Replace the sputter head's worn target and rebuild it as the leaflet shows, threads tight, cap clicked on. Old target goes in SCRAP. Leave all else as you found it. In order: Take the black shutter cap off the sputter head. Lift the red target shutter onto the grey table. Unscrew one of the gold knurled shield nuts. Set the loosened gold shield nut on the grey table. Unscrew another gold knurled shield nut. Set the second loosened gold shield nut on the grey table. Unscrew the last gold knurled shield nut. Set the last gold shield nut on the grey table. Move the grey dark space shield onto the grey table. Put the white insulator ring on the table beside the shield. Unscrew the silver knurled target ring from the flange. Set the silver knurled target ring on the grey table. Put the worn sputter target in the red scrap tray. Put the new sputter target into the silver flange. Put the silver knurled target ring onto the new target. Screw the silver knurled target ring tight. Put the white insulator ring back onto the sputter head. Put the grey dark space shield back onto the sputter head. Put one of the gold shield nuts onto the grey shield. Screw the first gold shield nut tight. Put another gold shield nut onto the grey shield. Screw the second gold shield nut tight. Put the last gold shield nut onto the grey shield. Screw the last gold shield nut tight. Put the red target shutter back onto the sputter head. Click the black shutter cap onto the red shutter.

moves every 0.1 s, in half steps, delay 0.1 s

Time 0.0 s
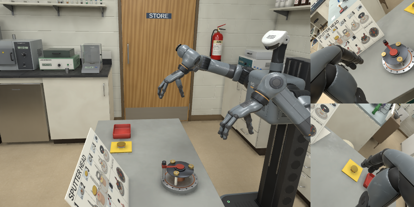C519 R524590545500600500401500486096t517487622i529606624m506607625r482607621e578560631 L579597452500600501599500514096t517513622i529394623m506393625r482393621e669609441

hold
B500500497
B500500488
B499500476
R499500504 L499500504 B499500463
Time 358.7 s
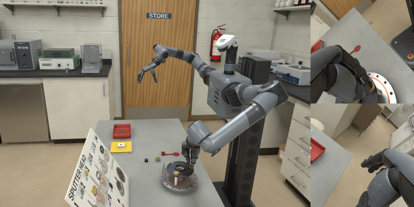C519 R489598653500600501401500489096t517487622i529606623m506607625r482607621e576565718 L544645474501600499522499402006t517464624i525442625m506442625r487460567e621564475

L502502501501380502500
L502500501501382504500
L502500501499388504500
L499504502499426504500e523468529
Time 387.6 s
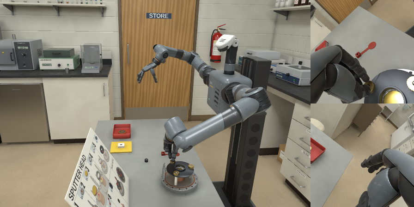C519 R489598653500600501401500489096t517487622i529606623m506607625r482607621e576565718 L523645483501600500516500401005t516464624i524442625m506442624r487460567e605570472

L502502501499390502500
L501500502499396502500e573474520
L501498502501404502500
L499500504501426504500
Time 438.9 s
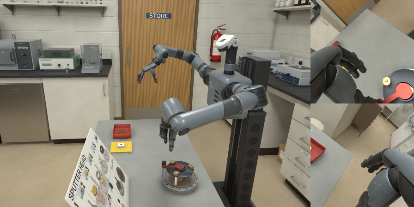C519 R489598653500600501401500489096t517487622i529606623m506607625r482607621e576565718 L519622476500600498509498400052t516487624i527420624m506419625r487459566e602568473

L535470524
L526478517
L514488510
hold
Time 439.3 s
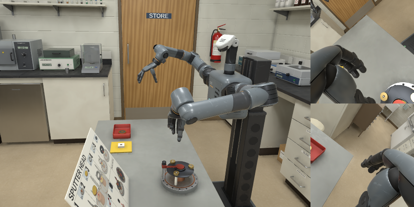C519 R489598653500600501401500489096t517487622i529606623m506607625r482607621e576565718 L527615482500600498509498400052t516488623i527419624m506419625r487460567e611565473

hold
hold
hold
hold
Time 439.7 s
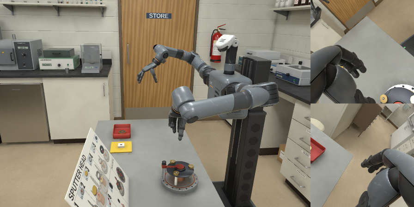C519 R489598653500600501401500489096t517487622i529606623m506607625r482607621e576565718 L528615482501600498509498400052t516488623i527419624m506419625r487460567e612565473

hold
hold
hold
hold
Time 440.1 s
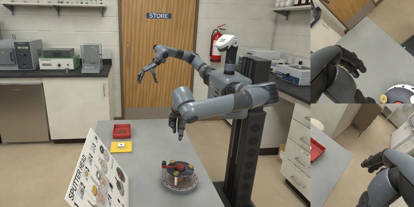C519 R489598653500600501401500489096t517487622i529606623m506607625r482607621e576565718 L528615482501600498509498400052t516488623i527419624m506419625r487460567e611565473

hold
hold
hold
hold
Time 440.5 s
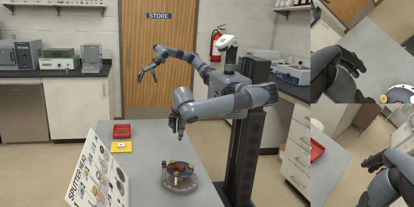C519 R489598653500600501401500489096t517487622i529606623m506607625r482607621e576565718 L528615482501600498509498400052t516488623i527419624m506419625r487460567e611565473

done
